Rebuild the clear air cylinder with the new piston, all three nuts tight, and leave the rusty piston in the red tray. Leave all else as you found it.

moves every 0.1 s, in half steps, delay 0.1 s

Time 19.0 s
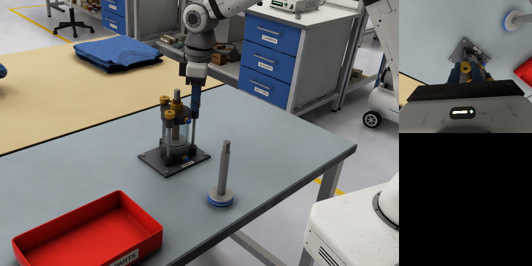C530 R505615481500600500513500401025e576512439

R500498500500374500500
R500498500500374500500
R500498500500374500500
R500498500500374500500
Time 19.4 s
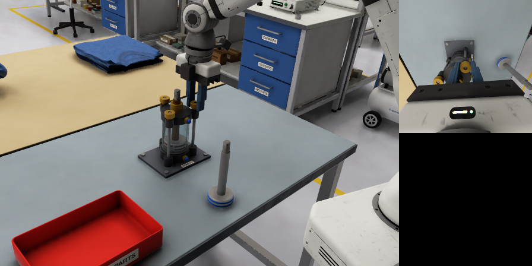C530 R505615481500600500586500448025e575512439

R500498500500374500500
R500498500500374500500
R500498500500374500500
R500498500500374500500
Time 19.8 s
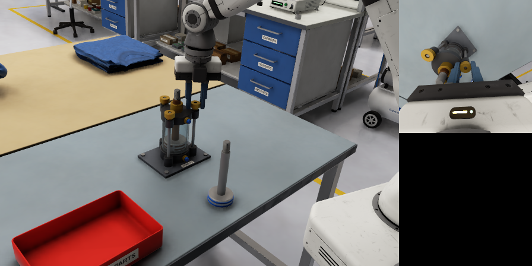C530 R505615481500600500594500535025e575512439

R500498500500374500500
R500498500500374500500
R500498500498374499500
R500498500498374499500
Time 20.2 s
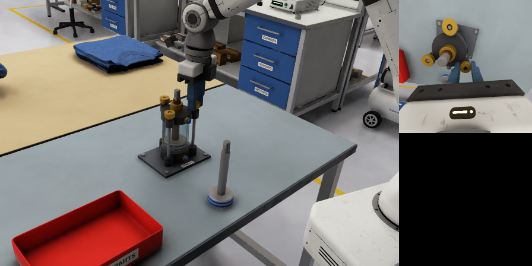C530 R505615481500600500531500595025e575512439

R500498500500374500500
R500498500499374502500
R500498500500374500500
R500498500500374500500
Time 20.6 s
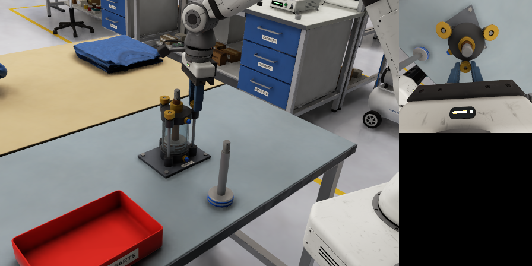C530 R505615481500600500436499577025e576512439

R500498500500374500500
R500498500500374500500
R500498500498374499500
R500498500500374500500
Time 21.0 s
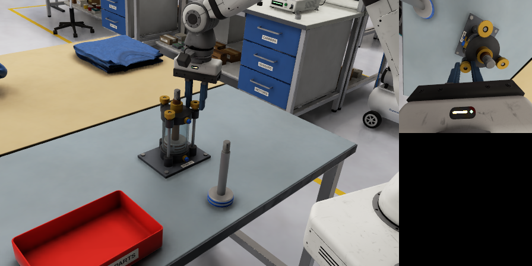C530 R505615481500600500400500509025e576512439

R500498500500374500500
R500498500500382500510
R500498500500422500507
hold
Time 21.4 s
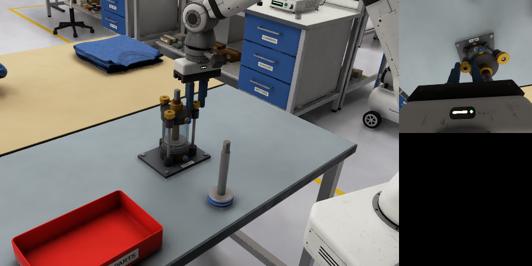C530 R505615481500600500427500431027e576512439

R500500500
R500502500500508500500
R500500500500550500500
R500500500500596500500
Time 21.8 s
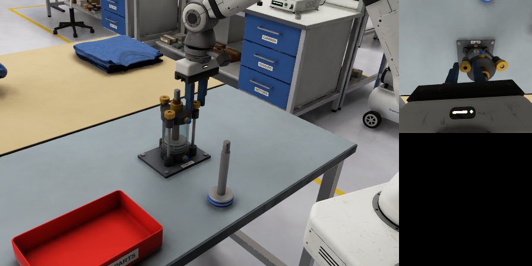C530 R505615481500600500428500431032e575512439

R502500501500622500500
R502500501500626500500
R500500500500626500500
R500498500500626500500
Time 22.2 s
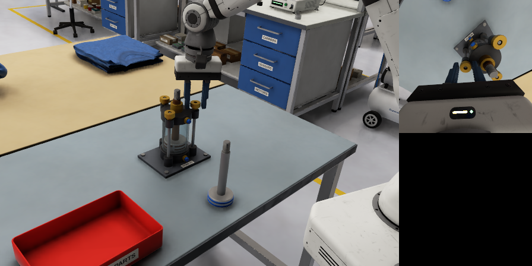C530 R505615481500600500400500508032e576512439

R500500500500626500500
R501500498500626500500
R501500498500626500500
R500498500500626500500
